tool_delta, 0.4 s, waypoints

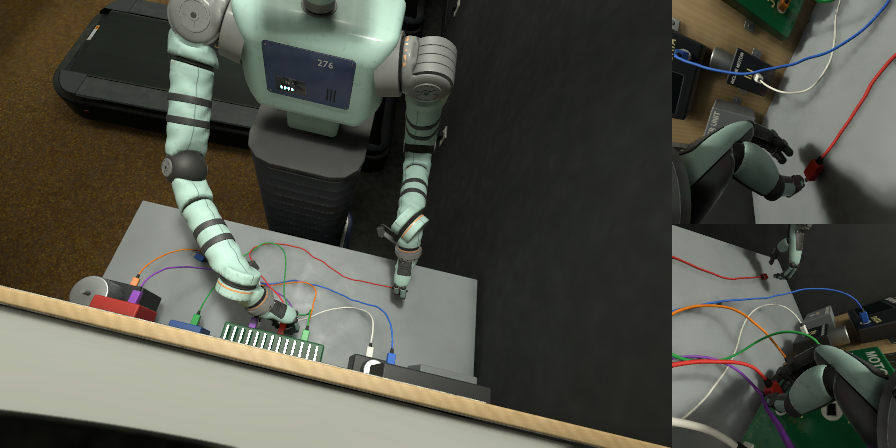R -52 858 111, -8 95 -32, 97 0 -23, 11, tips 14 27 105, 21 50 106, 5 50 106. L 265 905 234, 30 95 -7, 22 0 98, 25, tips 13 -20 104, 20 -58 105, 5 -58 105. Base. Camera 960, 8 91 41, 100 -9 0

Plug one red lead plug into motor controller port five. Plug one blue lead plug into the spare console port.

R494500502500500500489t501519494i497490497m500491496 L500500500500500500499t501501500i501500500m499499500 B500500500
